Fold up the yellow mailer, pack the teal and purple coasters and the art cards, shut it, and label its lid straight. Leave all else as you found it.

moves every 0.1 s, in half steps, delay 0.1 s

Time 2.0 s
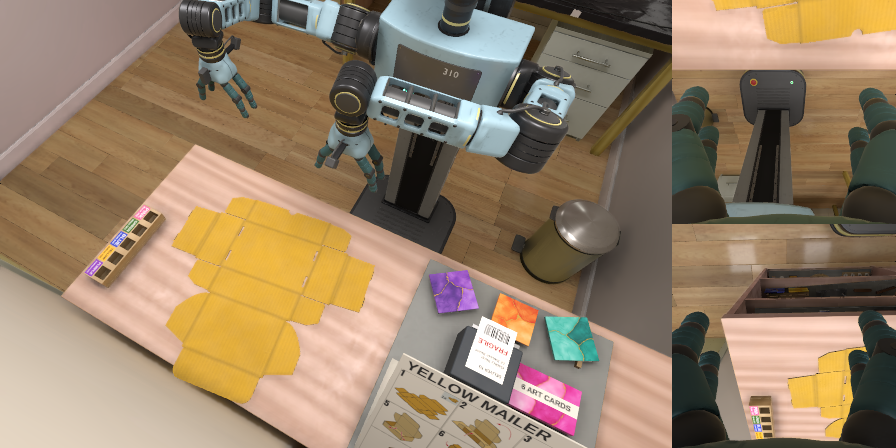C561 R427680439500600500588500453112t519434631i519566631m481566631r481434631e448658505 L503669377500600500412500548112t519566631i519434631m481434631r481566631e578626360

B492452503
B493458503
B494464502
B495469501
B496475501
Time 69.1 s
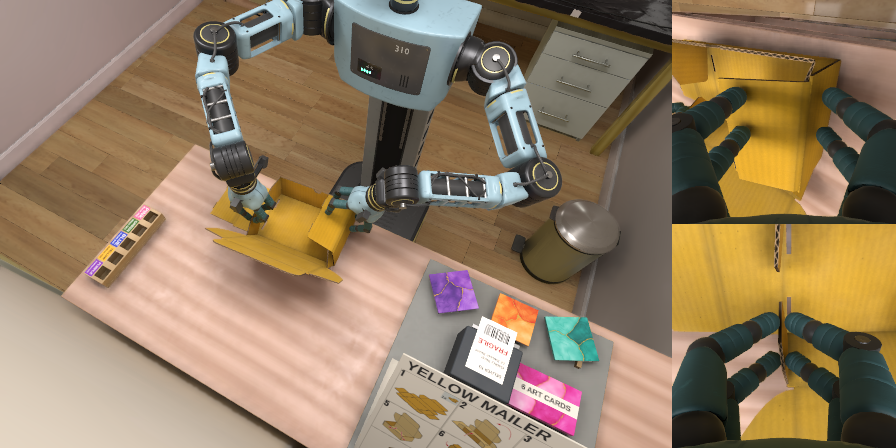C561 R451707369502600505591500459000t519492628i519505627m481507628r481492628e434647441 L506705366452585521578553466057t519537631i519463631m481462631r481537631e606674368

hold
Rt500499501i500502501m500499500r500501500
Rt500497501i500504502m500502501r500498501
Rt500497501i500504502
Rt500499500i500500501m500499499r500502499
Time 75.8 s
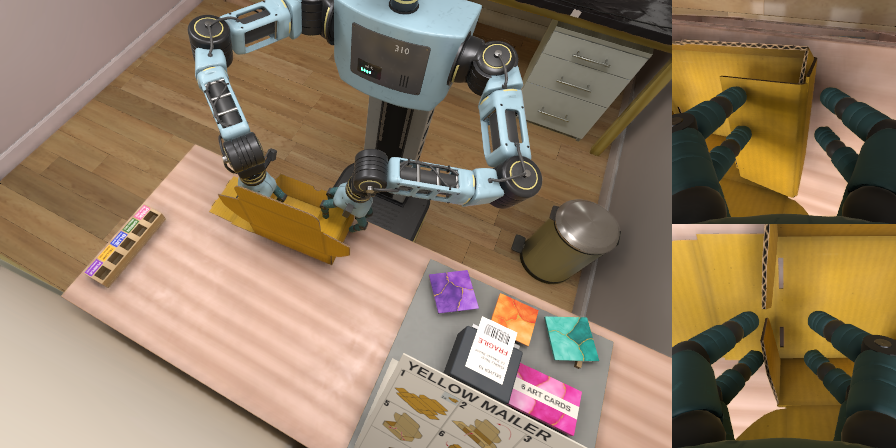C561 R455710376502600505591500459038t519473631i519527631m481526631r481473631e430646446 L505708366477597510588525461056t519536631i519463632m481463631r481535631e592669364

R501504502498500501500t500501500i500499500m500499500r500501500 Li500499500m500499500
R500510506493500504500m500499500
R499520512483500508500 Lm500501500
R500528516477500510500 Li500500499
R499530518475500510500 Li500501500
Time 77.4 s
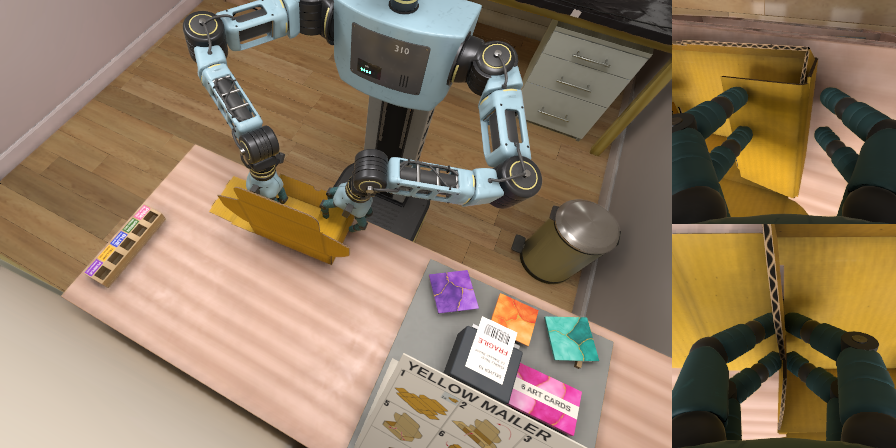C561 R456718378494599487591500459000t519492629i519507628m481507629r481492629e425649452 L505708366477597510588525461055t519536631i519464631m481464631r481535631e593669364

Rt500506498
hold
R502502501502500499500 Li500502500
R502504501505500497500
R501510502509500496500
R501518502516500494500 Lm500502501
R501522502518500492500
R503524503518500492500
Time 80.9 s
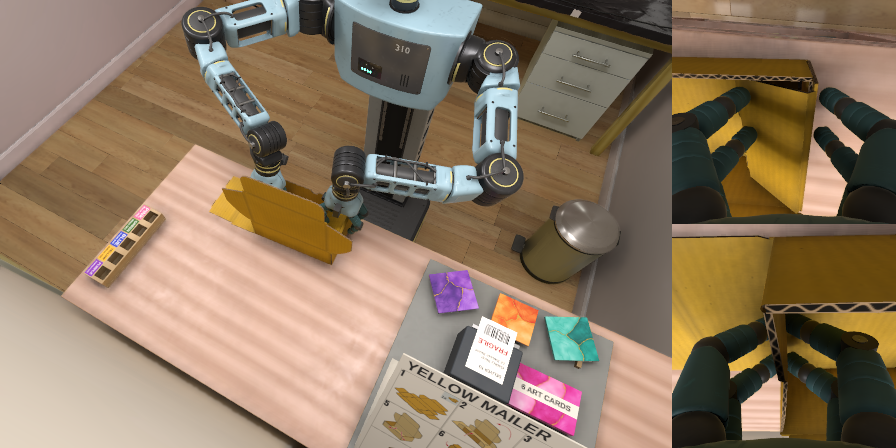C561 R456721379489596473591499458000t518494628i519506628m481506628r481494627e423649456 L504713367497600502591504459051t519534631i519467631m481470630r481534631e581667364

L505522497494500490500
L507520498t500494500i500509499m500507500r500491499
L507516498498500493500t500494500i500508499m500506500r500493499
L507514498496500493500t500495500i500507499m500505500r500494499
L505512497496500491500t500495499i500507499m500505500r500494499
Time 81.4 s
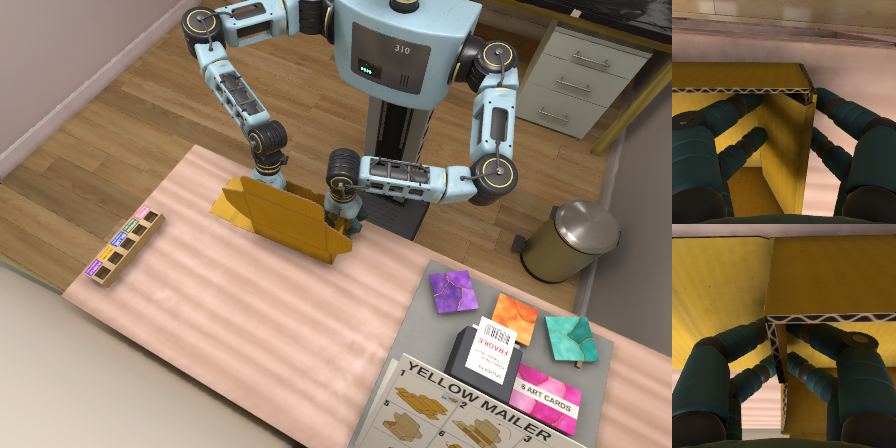C561 R456721379488596473591499459000t518494628i519506628m481506628r481494627e423649457 L505716366502600499591498459031t519525630i519478630m481479629r481523630e580668365

L505510497496500491500t500501501i500498501m500497502r500502501
L505508497496500491500t500499500i500502500m500501501r500498500
L507506498496500491500t500495499i500508498m500507498r500492498
L507504498496500491500t500488496i500518494m500517494r500482494
L504502499496500491500t500487496i500519492m500519492r500481493
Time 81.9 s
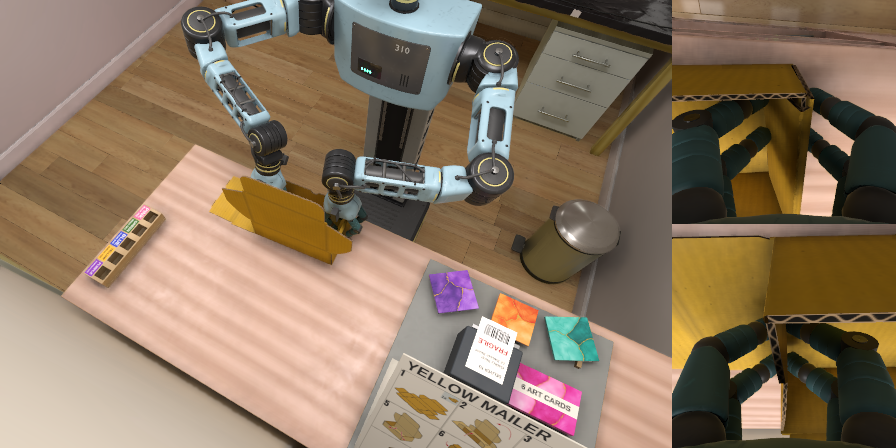C561 R456721379488596473591499459000t518494628i519506628m481506628r481494627e423649457 L506718365508600496591491459017t519518629i519485629m481485629r481516629e578667365

L504500499496500491500t500485494i500525487m500524488r500475488
Lm500521488r500477488
L502500501497500495500t500489495i500522487m500522487r500476487
Ri500471480m500470479r500529480 L502498501t500489495i500522486m500522486r500476486
Li500523486m500523486r500475486
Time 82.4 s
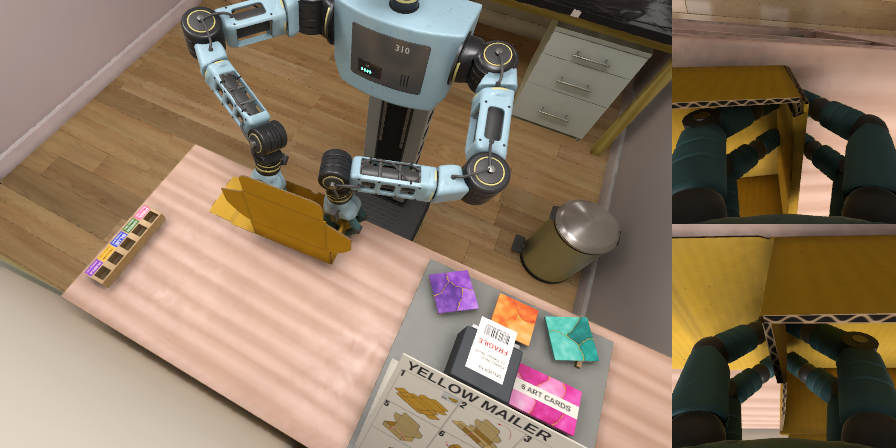C561 R456721379488596473591499459000t518494628i519506628m481506628r481494627e423649457 L507718365513599494590486459004t519512627i519491627m481491627r481511627e576667365

L502496501501500498500i500523485m500523485
Lt500489495
hold
Rt501518490
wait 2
R499506502t500509495i500484491m500484491r500516491 Lt500494497i500517490m500517490r500483491
R499502502t499500500i500501500m500499500r500499500 L502502501t500498499i500512494m500512494r500488494
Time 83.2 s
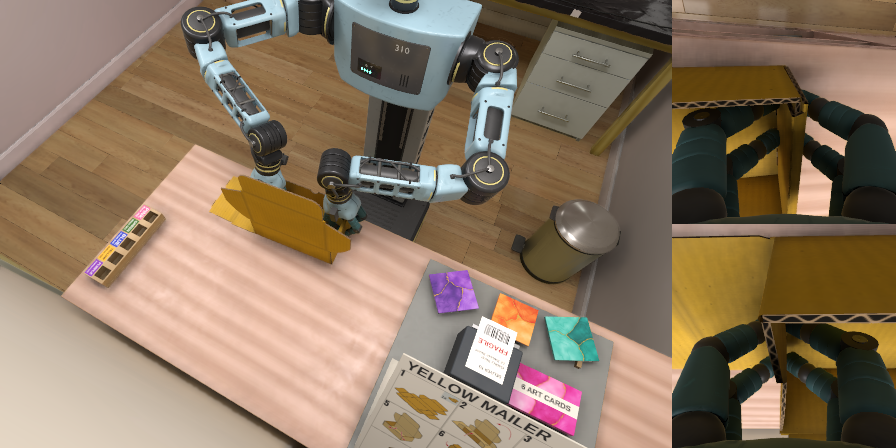C561 R456721379488596473591499459000t518493628i519506628m481506628r481494627e423649457 L507718365513599494590485460004t519511627i519491627m481491627r481511627e576667365

Rt500498500i500502500m500502500r500498500 Lt500500501i500508496m500508496r500491496
Rt500496500i500504500m500504500r500496500 L502504501t500501501i500505497m500506497r500494498
R501502502t501491501i500509501m500509501r500492501 L502502501t500502501i500504498m500504498r500495499
R501500502502500501500t501488502i500513502m500513502r500488502 Li500502499m500503499r500496499
R501490502504500499500t501487503i500515503m500510503r500490503 Lt500502500i500502499m500502499r500497499
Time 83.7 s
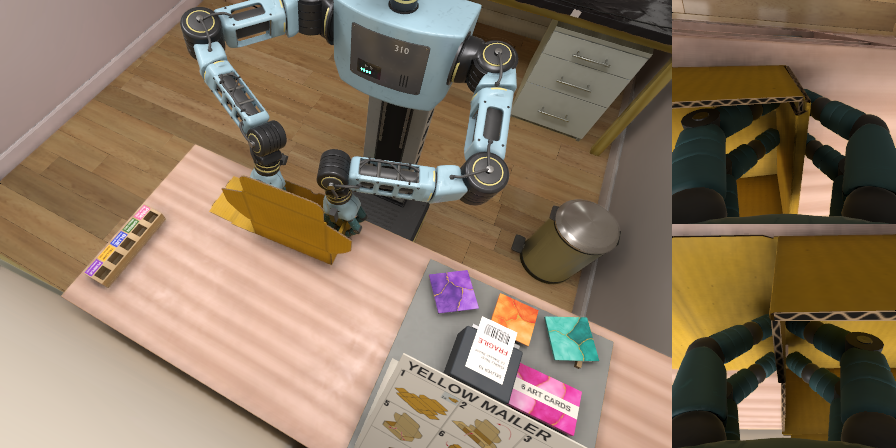C561 R456721379488596473591500458008t518488628i519511628m481512628r481487628e423649457 L507718365514599494590485460008t519514628i519490627m481490627r481513628e576667365

R499480502509500496500t501488503i500513503r500495502 Li500502499m500502499
R498456499518500492500t500491502 Li500501499m500501499r500497499
R496434501528500487500t500500501i500500501r500499501 Lt500496500i500506498m500506498r500492498
R494416500537500485500t500504500i500497500 Li500506499m500506499
R498410499538500481500t500506499i500494499m500495500r500504500 Lt500497500r500493498
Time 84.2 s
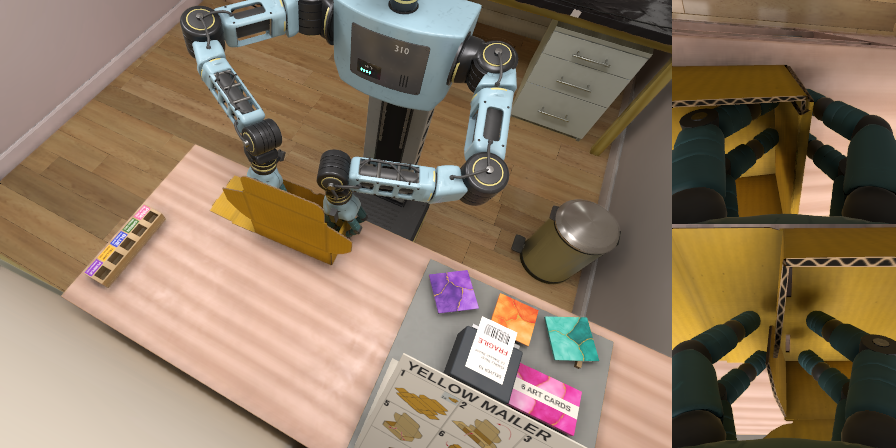C561 R455714379493598484591500458033t519476632i519524632m481520631r481479631e424646455 L507718365514599494590485459008t519514628i519490628m481489628r481513628e576667365

R513418489520500472500t500507499i500494499r500505500
R532434479499502463500t500506500i500495500m500495500r500505500e503492497
R547458471482504458500t500505500i500496500m500495500r500505500e493506513
R557478465475506454500t500505500i500496500m500495500r500505500e490518516 Lr500494498
R563492463471506453500t500505500i500495500m500495500r500505500
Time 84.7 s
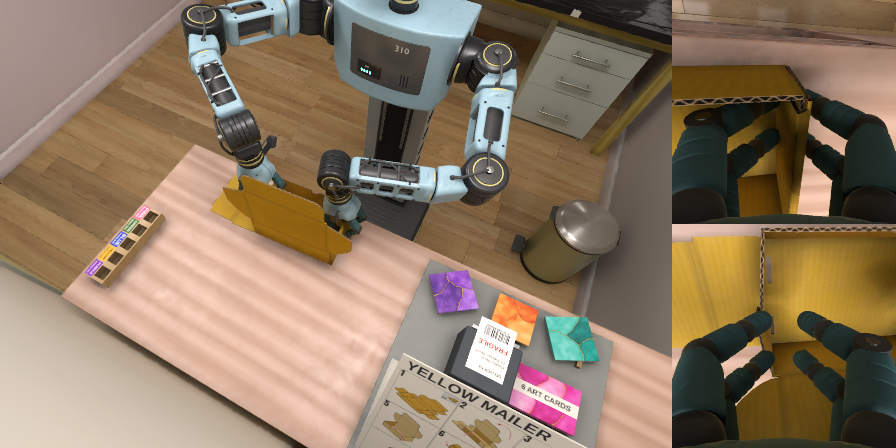C561 R459701376514599490589483457016t519485631i519517631m481514631r481485631e425645454 L507718365514599494590485459007t519514629i519490628m481490628r481513628e576667365

R566500461469508453500t500505500m500495500r500505500
R566502461469508453500t500505500i500496500m500495500r500505500
R566502461469508453500t500505500i500495500m500495500r500505500
R566504461471506451500t500505500m500495500r500505500
R568506460471506451500t500504500i500495500r500504500
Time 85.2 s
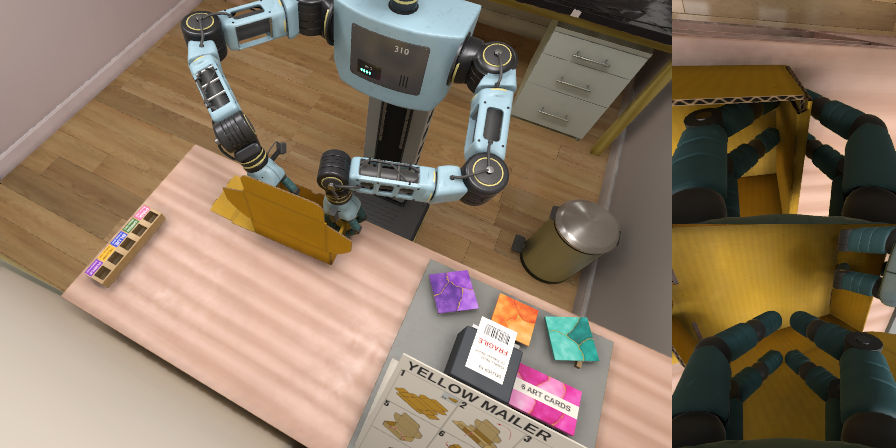C561 R473700367543585471576448461002t519492631i519511631m481507631r481492631e423653456 L507718365514599494590485459007t519514629i519490628m481490628r481513629e576667365

R568508460471506451500i500495500
R571510458473506454500i500495500e510560492
R571510458479504468500t500504498i500496498m500494497r500506497e516540479
R571508458t500505498i500495497m500493497r500507497
R573508457494502492500m500493497r500507497
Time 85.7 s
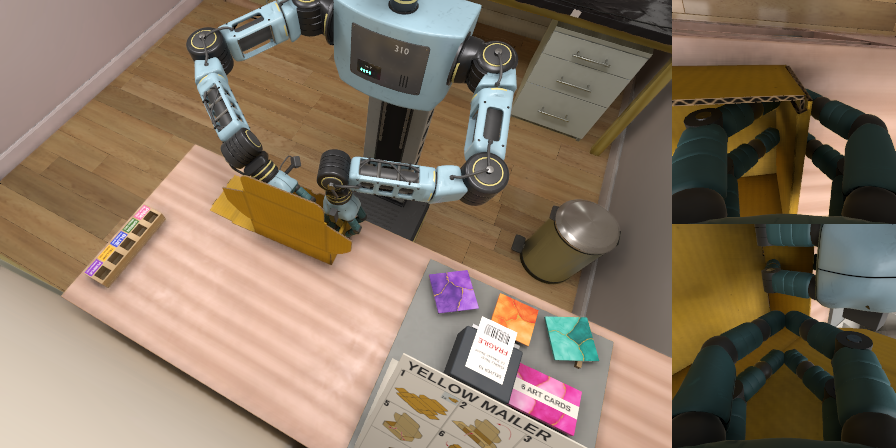C561 R487701359564564456556423469000t519495631i519508631m481506632r481494632e425662453 L507718365514599494590485459007t519514629i519490628m481490628r481513629e576667365

R573506459
R563504465i500495498
R550502474
R531510483
R518518492r500506497 Lt500499500
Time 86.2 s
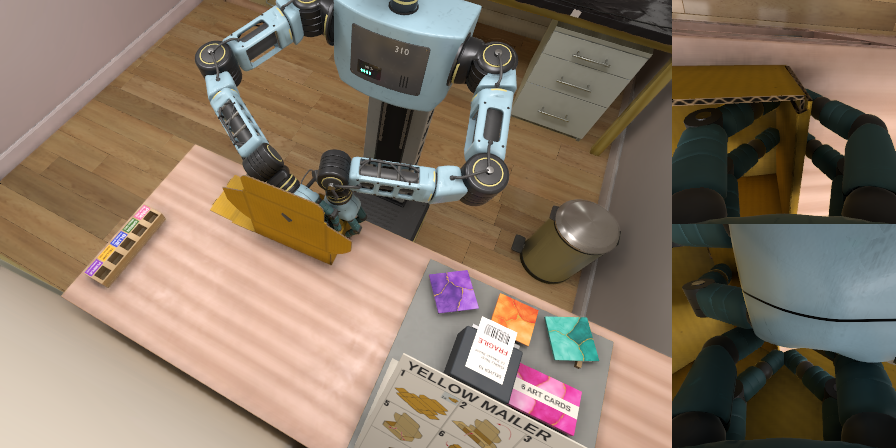C561 R499702351565562455554421470000t519496631i519508631m481506631r481494631e431663445 L507718365514599494590485459007t519514629i519490628m481490629r481513629e576667365

R507526498i500495498m500494497 L501502502
R504530501t500503498 L501504502
R501536502t500503499i500493497m500492497r500507497 L501506502
R504542501t500504498i500486494m500486493r500510495 Li500504498
R504538501t500503499i500483493m500483492r500510496 L500506500i500503498
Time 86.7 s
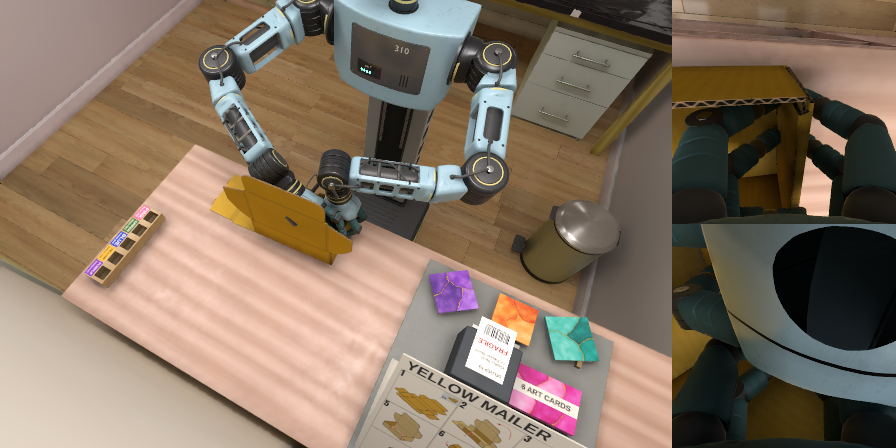C561 R500705350565561454554421471000t519502628i519512632m481509633r481499629e432666444 L507719365514599494590485460007t519514629i519491628m481491628r481513629e576667365

Rm500481492
Rm500480491 L499504502
Li500503499m500503499r500496499
R504524501 Lt500499500i500501500m500501500r500499500
Lt500501500i500499500m500499500r500501500
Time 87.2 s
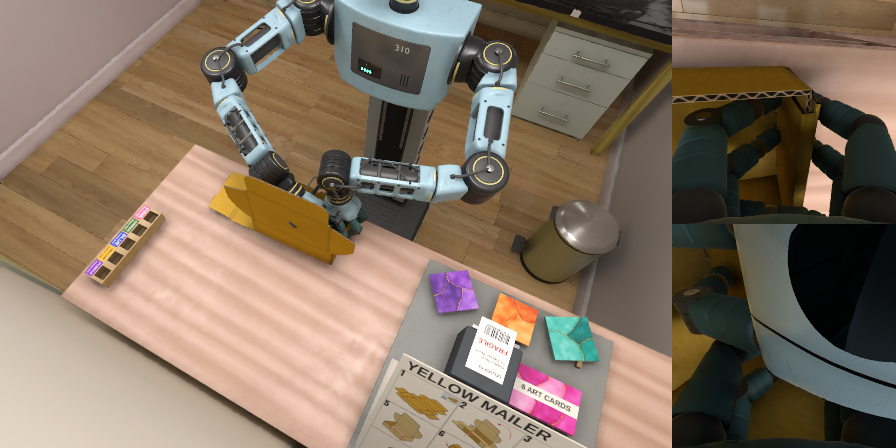C561 R500707350565561454553421470000t519506626i519514633m481511634r481503627e432667444 L507719365514599494590485460007t519514629i519491628m481490629r481513629e576667365

Lt500503500i500497500m500497500r500503500
Lt500503500i500497500m500497500
L500502500i500497500m500497500
Lr500501500
Lt500499500
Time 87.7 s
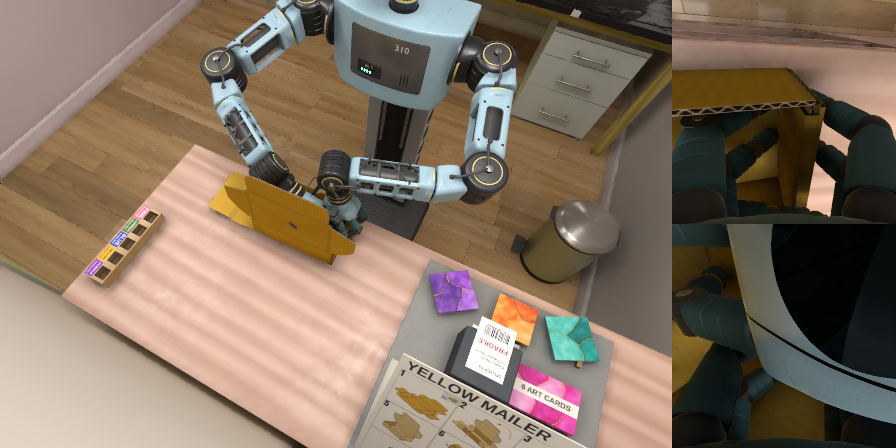C561 R500707350565560454553420470000t519506626i519515633m481511634r481503627e432667444 L507719365514599494590485459014t519518629i519488628m481487629r481517629e576668365

Lt500499500
hold
hold
Lr500499500
hold
L501502496
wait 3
R504488499t500500501i500476489m500475488r500508496e502486494 L502494499
